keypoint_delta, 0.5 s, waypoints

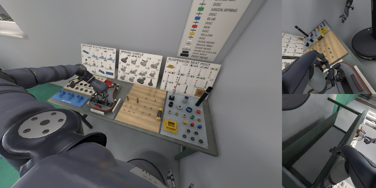R 234 745 -11, 52 30 80, -86 22 47, 96, tips 15 -12 123, 21 106 124, 4 106 125, -13 107 122, -28 104 102. L -271 525 434, -1 100 -1, -96 0 28, 6, tips 17 -31 107, 19 -58 108, 6 -45 62, -10 -42 56, -22 -42 51. Head 32 49. Camera 1447, 0 75 66, 100 0 0

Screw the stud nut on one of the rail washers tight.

R500500500t500500500r500500500 L496498500509500484495500522t500498500i499497500m500501510r500501507l501503507
